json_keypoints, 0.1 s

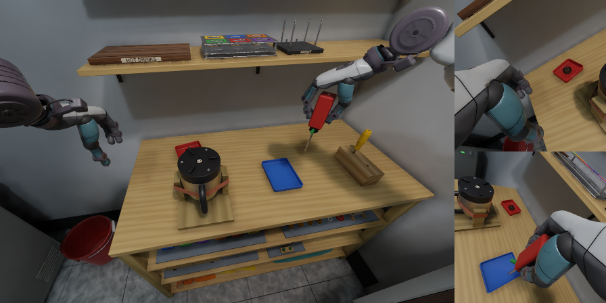R 631 -384 335, -1 0 -100, 74 67 -1, 36, tips 22 30 153, 30 85 154, 6 86 154. L 638 253 286, 0 -7 -100, -100 1 0, 74, tips 21 -11 153, 30 -105 154, 6 -105 155. Base. Head -10 42. Camera 203 -15 618, 73 -13 -67, -17 -99 0
{"right": {"points": [632.3, -384.0, 454.5, 610.4, -402.4, 334.7, 651.6, -365.1, 334.4], "thumb": [21.8, 29.9, 153.0], "index": [30.4, 85.2, 154.5], "middle": [6.0, 86.5, 154.1]}, "left": {"points": [637.8, 261.4, 405.3, 591.4, 252.8, 285.5, 685.0, 252.3, 285.8], "thumb": [21.1, -11.0, 153.1], "index": [29.7, -104.6, 154.4], "middle": [5.9, -105.3, 154.6]}, "base": [0.0, 0.0, 0.000], "head": [-0.173, 0.734]}

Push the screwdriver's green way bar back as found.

{"right": {"points": [627.0, -444.2, 445.6, 609.6, -456.1, 325.7, 643.4, -434.0, 325.4], "thumb": [25.6, 69.0, 138.9], "index": [29.6, 59.6, 145.7], "middle": [6.3, 72.7, 149.1]}, "left": {"points": [637.2, 270.6, 399.6, 591.2, 270.0, 279.2, 684.9, 270.3, 279.9], "thumb": [21.2, -11.0, 153.2], "index": [29.8, -104.3, 154.4], "middle": [5.9, -105.3, 154.1]}, "base": [0.1, 0.0, 0.000], "head": [-0.176, 0.734]}
